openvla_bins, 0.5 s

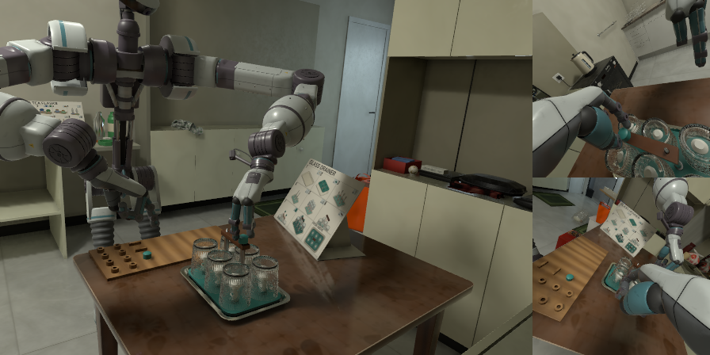R -349 128 951, -7 97 24, 84 -7 54, 0, tips 44 96 117, 40 136 150, 7 50 80. L -58 144 1008, -7 98 20, 20 -18 96, 0, tips 6 -46 154, 39 -73 155, 9 -56 86. Base. Camera 572, 7 -97 -24

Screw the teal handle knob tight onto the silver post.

128 128 128 128 128 128 0 128 128 128 128 128 128 128 128 128 128 128 128 128 128 128 33 141 138 128 115 119 128 128 128 128 128 128 128
